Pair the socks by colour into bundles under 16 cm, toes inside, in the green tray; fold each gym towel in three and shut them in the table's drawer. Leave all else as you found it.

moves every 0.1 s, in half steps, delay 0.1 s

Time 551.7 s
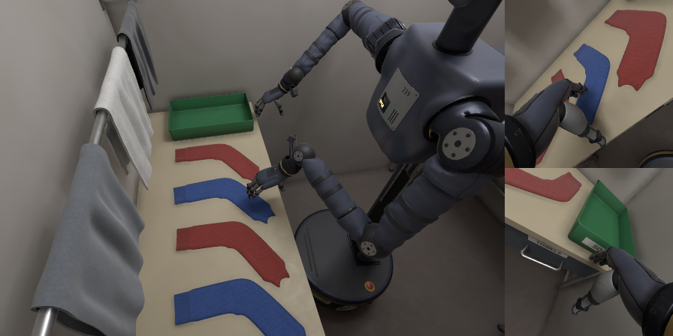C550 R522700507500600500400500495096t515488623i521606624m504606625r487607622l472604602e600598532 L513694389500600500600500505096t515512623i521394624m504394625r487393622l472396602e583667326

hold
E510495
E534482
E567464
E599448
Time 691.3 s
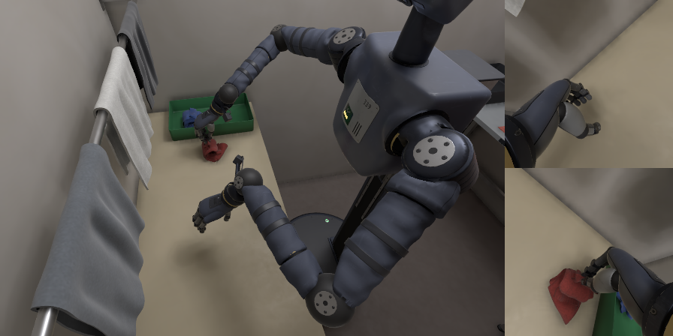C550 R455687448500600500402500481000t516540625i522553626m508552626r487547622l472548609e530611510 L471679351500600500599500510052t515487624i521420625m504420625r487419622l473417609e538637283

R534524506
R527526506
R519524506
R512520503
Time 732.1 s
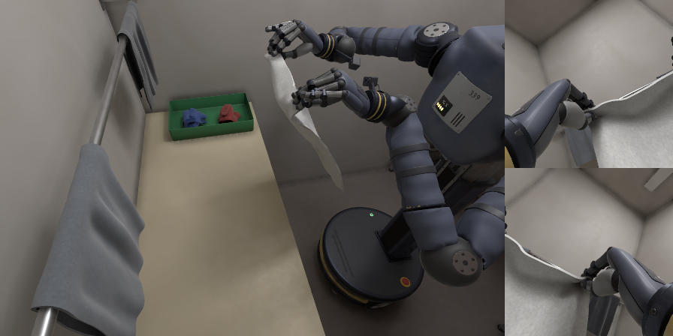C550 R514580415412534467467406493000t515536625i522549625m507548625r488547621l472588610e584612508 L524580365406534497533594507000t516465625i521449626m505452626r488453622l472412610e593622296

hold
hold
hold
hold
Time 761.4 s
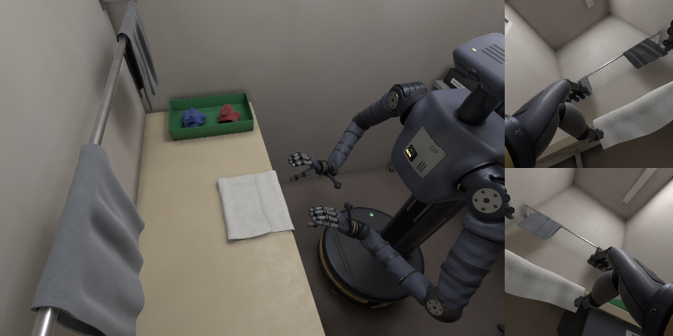C550 R542706419406507466493400499079t514499625i521593625m504593625r487594622l473591608e634706498 L552706365400507496506600501078t515500624i521407625m504407625r487406622l472405607e637707297

R498538500495500534500 L500540500494500531500
R496536497496500532500 L498540500494500531500
R496534497494500529500 L496538499494500529500
R498530498494500525500e459512458 L498532500496500526500
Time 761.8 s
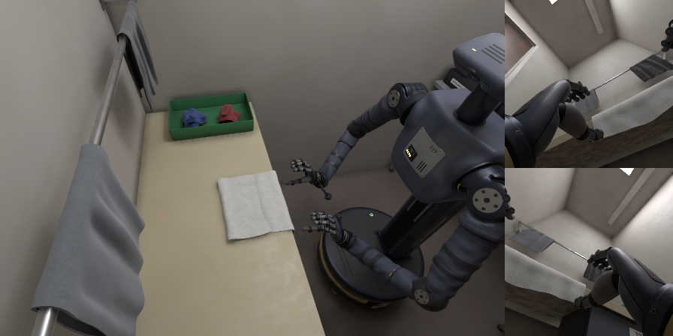C550 R542713419408481466519402503079t514499625i521593625m504593625r487594622l473591608e626711489 L553714366402481497481598496078t515500624i521407625m504407625r487406622l472405607e632710306

R500520500498500518500e466504471 L500522500498500518500
R498512502499500510500e480502481 L500514500497500510500
R500506500499500506500 L500508500
L500502500500500502500
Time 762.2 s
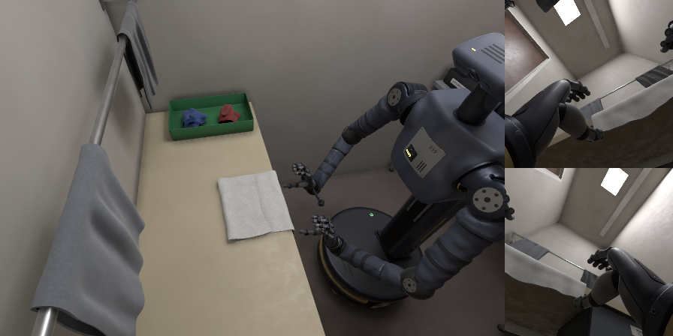C550 R542718419412467466533406506079t514499625i521593625m504593625r487594622l473591608e620713481 L552719366406467498467594494078t515500624i521407625m504407625r487406622l472405607e628712313

hold
hold
R496500499 L496500499
R492500499500502500500 L492500497
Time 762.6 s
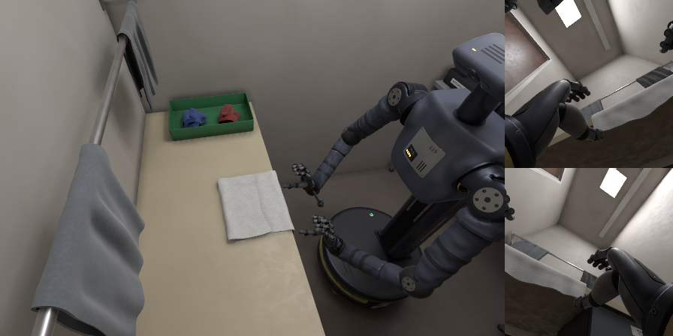C550 R542718419412466466534406506079t514499625i521593625m504593625r487594622l473591608e619713481 L552719366406466498466594493078t515500624i521407625m504407625r487406622l472405607e628712314

R484498498 L484500496500500502500
R478498495500500502500 L478500497
R475498494497500504500 L472498496499500504500
R471498494497500506500 L471498494499498504500
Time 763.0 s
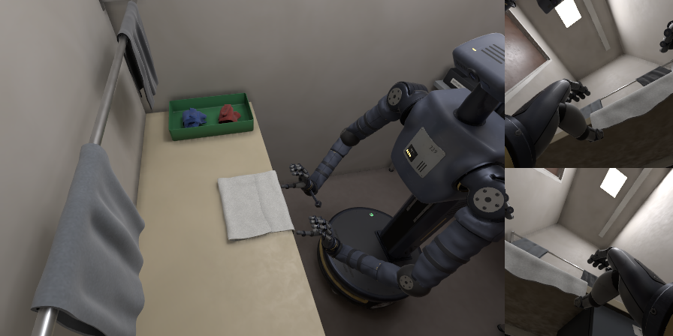C550 R539717419412465467535407506079t514499625i521593625m504593625r487594622l473591608e617713479 L549719365406465498465593493078t515500624i521407625m504407625r487406622l472405607e626712315

R469498494499500504500e462492483 L469500494499500504500
R471496494499500504500e462490485 L471500494499500504500
R472498496499500504500e472496482 L473498494499500504500
R476498495e480498481 L476498497
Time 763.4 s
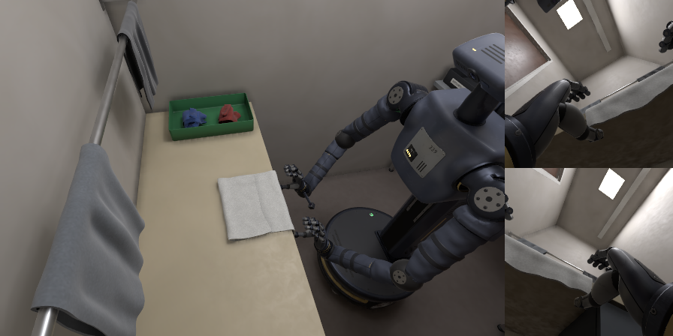C550 R532717417414461467539408508079t514499625i521593625m504593625r487594622l473591608e609712474 L543719364408461498462592493078t515500624i521407625m504407625r487406622l472405607e621711319

R482498496500500502500e488498486 L484500496500500502500
R490500499 L492500497
R496500499 L496500499
hold
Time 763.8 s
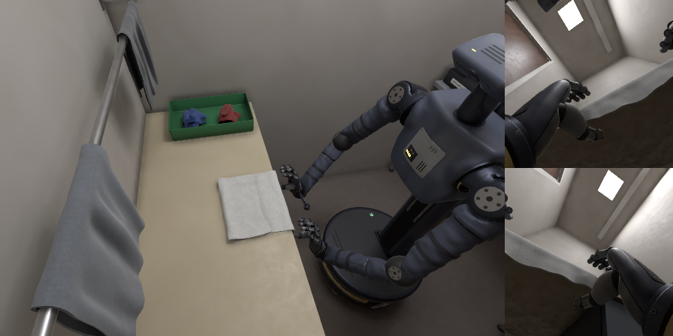C550 R528717417415460467540409508079t514499625i521593625m504593625r487594622l473591608e606712471 L539718363409460499460591493078t515500624i521407625m504407625r487406622l472405607e618710321

hold
hold
Rt501504500i500495500m500495500r500495500l500495501 Lt500493500i500506500m500505500r500504500l500504502
hold
Rt500504500i500496500m500495500r500495500l499497500 Lt500494500i500506500m500505500r500504500l500504501
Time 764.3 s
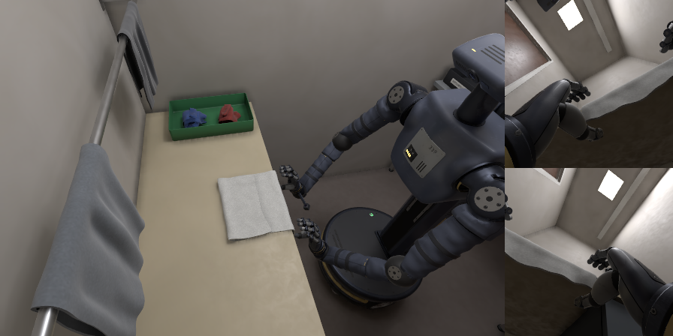C550 R528717416415460467540409508074t515502625i521590625m504591625r487591622l473586610e606712471 L539718363408460498460591493072t515497624i521411625m504410625r487408622l472408608e618710321

Rt500504500i500495500m500495500r500495500l499501499 Lt500494500i500506500m500505500r500505500l500507501
Rt500504500m500495500r500495500l499503498 Lt500494500i500506500m500505500
Ri500495500m500495500r500495500l499505498 Lt500495500i500506500m500505500r500505500l500505500
Rt500504500i500495500m500495500r500495500l499508498 Lt500495500i500505500m500505500r500505500l500504500
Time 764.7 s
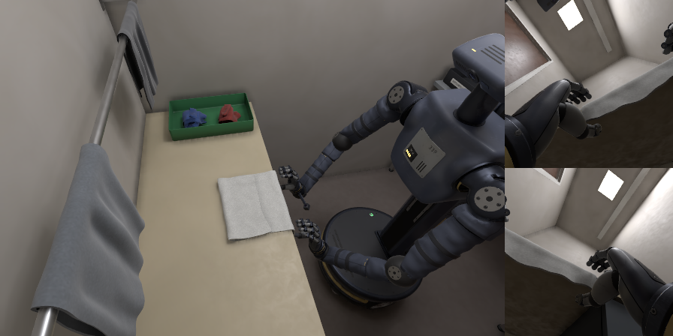C550 R528717416415460467540409508063t515507625i521585625m504584625r487585622l473582611e606712471 L539718363408460498460591493057t515489624i521418625m504416625r487414622l472416609e618710321

Rt500504500i500495500m500495500r500495500 Lt500496500i500505500m500505500r500505500l500504500
Rt500504500i500495500m500495500r500495500 Lt500496500i500505500m500505500r500505500l500504500
Rt500504500i500495500m500495500r500495500 Lt500496500i500505500m500505500r500505500l500504500
Rt500504500i500495500m500495500r500495500 Lt500496500i500505500m500505500r500505500l500504500
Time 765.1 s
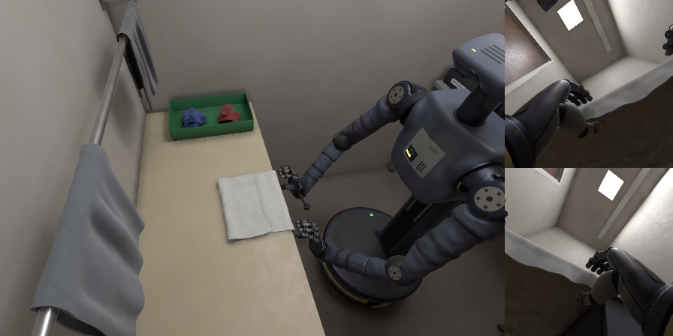C550 R528717416415460467540409508052t515511625i521578626m504578625r487579622l472590609e606712471 L539718363408460498460591493046t515484624i521425625m504422625r487420622l472421609e618710321

Rt500504500i500495500m500495500r500495500 Lt500496500i500504500m500505500r500505500l500504500
Rt500504500i500495500m500495500r500495500 Lt500497500i500504500m500505500r500505500l500504500
Rt500505500i500495500m500495500r500495500 Lt500496500i500504500m500505500r500505500l500505500
Rt500504500i500495500m500495500r500495500 Li500504500m500505500r500506500l500505500
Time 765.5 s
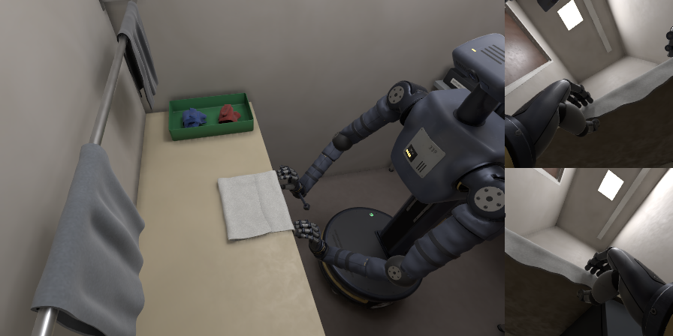C550 R528717416415460467540409508041t515516625i521572626m504572625r487572622l472590609e606712471 L539718363408460498460591493036t515480624i521430625m504429625r487427622l472426609e618710321

Rt500505500i500494500m500495500r500495500 Lt500496500i500504500m500505500r500506500l500505500
Rt500505500i500494500m500495500r500495500 Lt500496500i500504500m500505500r500506500l500505500
Rt500505500i500494500m500495500r500495500 Lt500496500i500504500m500505500r500506500l500505500
Rt500505500i500494500m500495500r500494500 Lt500496500i500504500m500505500r500506500l500506500
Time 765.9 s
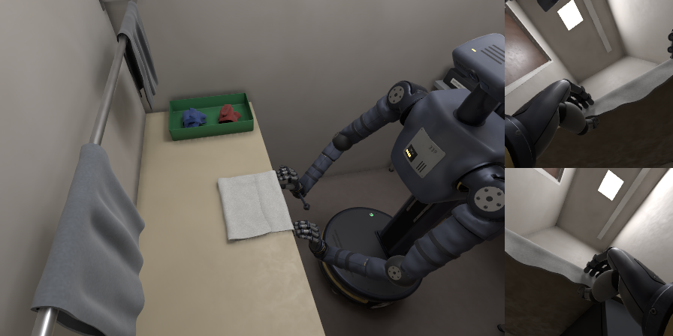C550 R528717416415460467540409508028t515522625i521565626m504565625r487566622l472590609e606712471 L539718363408460498460591493025t515475624i521435625m504435625r487434622l472433609e618710321

Rt500505500i500494500m500495500r500494500 Lt500496500i500505500m500505500r500506500l500506500
Rt500505500i500494500m500495500r500494500 Lt500496500i500505500m500505500r500506500l501506500
Rt500506500i500494500m500495500r500494500 Lt500496500i500505500m500505500r500506500l501506500
Rt500505500i500494500m500495500r500494500 Lt500496500i500505500m500505500r500506500l500506500
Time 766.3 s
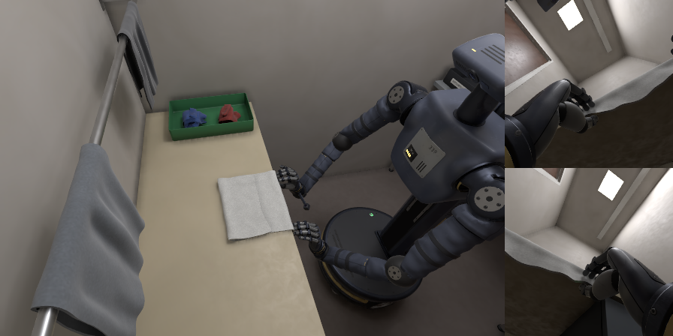C550 R528716416415460467540409508015t515528625i521557626m504559626r487559622l472590609e606712471 L539718363408460498460591493014t515471624i521441625m504442625r487442622l472440609e618710321

Rt500505500i500494500m500494500r500494500 Lt500496500i500505500m500505500r500506500l500506500
Rt500505500i500493499m500494500r500494500 Lt500495500i500505500m500505500r500506500l500506500
Rt499506499i500493498m500494499r500494500 Lt500495500i500505500m500505500r500506499l500506500
Rt500507499m500493499r500495499 Lt499495500i500506499m500506499
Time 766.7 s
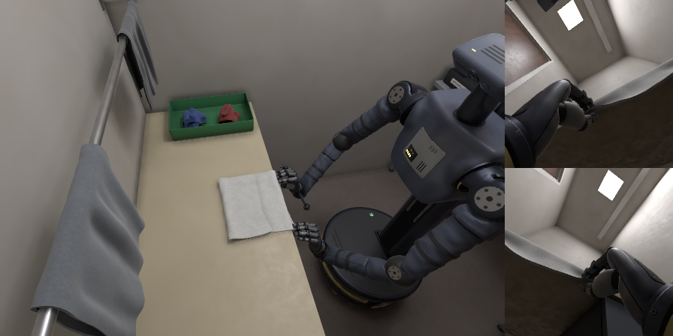C550 R528716416415460467540409508005t515532625i521551626m504553626r487551622l472590609e606712471 L539718363408460498460591493004t516466624i521447626m504447626r487450622l472448610e618710321

Rt500504499i500498499m500496499 Lt500494499i500506498m500506499
Rt501517495i499491497m501494497 Lt500494499r500501500
Rt503530488i498483493m501491495l500499500 Lt501483495i499508497m500506497
Rt504539481i497478489m502488493 Lt503470487i498515493m501509494
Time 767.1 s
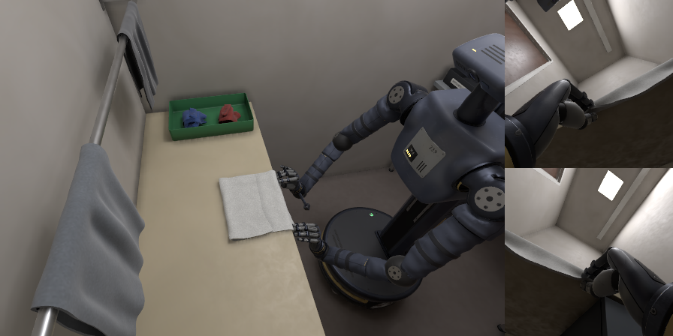C550 R528716417415459467540409508003t516534625i522551626m503552627r488547621l472590609e606712471 L539718363409460498460591493002t515466625i522449625m504449627r487453621l472451610e618710321

Rl500498500 Lt505461480i497521490m501513492
Ri499478489l500498501
Rl500497501 Lt505462481i500522490
Rl501498500
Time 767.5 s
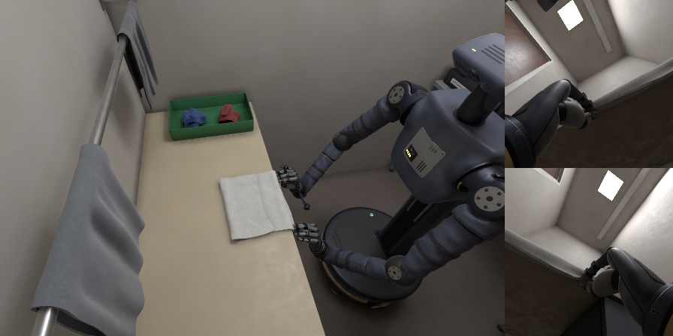C550 R528716417415459468540409508001t516535625i521551626m508552626r488547621l472588610e606712471 L539718363408460499460591492000t516464625i521450626m508448627r487453621l472451610e618710321

Rl501500500 Lm497513493
Rl500501500
hold
Rl500501500
R500498500 L502498500
R504498501501500496500 L506496501501500496500
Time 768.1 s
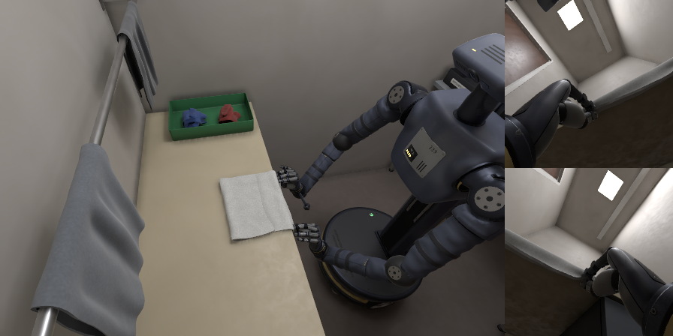C550 R528716417415459467540409508001t516535625i521551626m508552626r488547621l472588610e606712471 L539718363409460498460591493000t517465625i521451625m509448627r487453621l472451610e618710321

R510496501501500492500 L512494504501500492500
R518492502504500488500 L520488505502500488500
R525486506504500484500 L526482504504500484500
R531484506505500480500 L530478504505500480500
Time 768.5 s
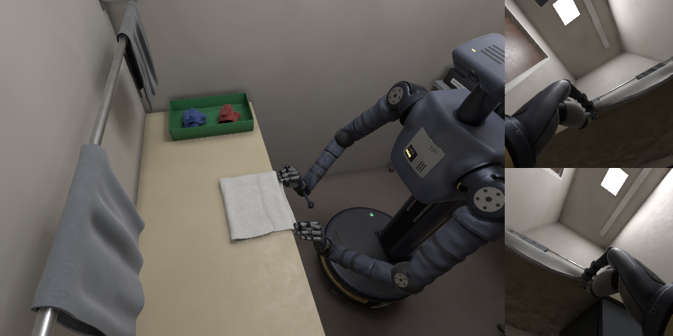C550 R531715417412466467534406506001t516535625i521551626m508552626r488547621l472588610e610712476 L542716364406467498467594494000t517465625i521451625m509448627r487453621l472451610e622710316

R531480506503500480500 L531476506503500480500
R531478506503500478500 L531474506503500480500
R529476506505500478500 L530472504505500478500
R529474506505500478500 L528470504505500478500
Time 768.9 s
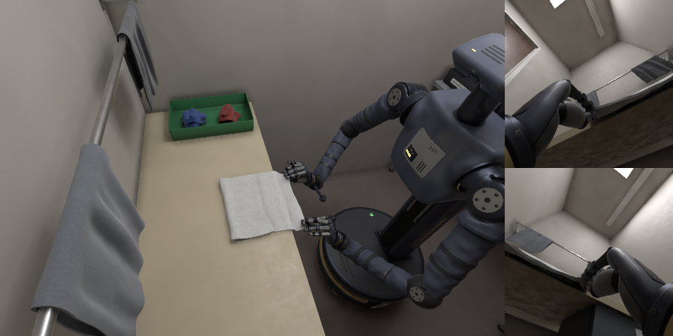C550 R538712418407483467517402503001t516535625i521550626m508552626r488547621l472588610e619709489 L548711365402482497483598497000t516465625i521451625m509448627r487453621l472451610e630710306

R527470506503500478500 L527468506503500478500
R524468505503500480500 L525468506503500480500
R522468503504498482500 L522470503505500480500
R518470502504498482500 L516472502504500482500e511490479
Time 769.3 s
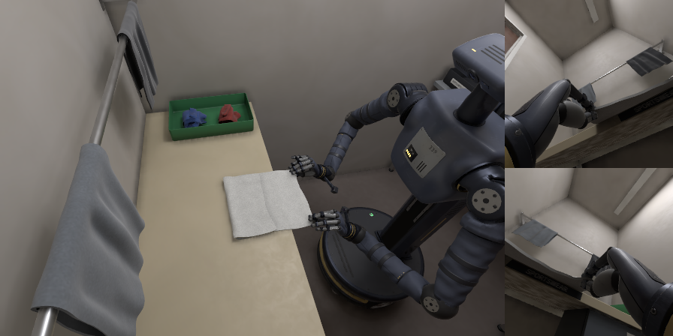C550 R543705420406499466501400500001t516535625i521550626m508551626r488547621l472588610e626704499 L554705366400499496499600500000t516465625i521451625m509449627r487453621l472451610e636708299

R514476504502500486500 L512478502504500488500e506492487
R508486501501500492500 L508486501501502494500t504461480
R504492501 L504492501501502496500
hold
